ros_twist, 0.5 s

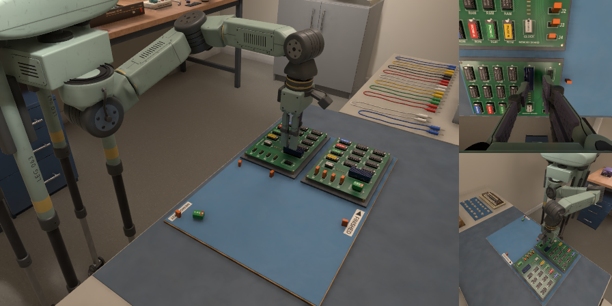R 688 213 86, 0 0 -100, -15 -99 0, 25. Base. Camera 877 -584 585, -35 75 -56, 90 43 1

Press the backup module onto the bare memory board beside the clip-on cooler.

twist: {linear: {x: -0.086, y: -0.215, z: 0.011}, angular: {x: 0.00, y: 0.01, z: 0.28}}
gripper: {position: 0.025}
cmd_vel: {linear: {x: 0.000, y: 0.000}, angular: {z: 0.000}}
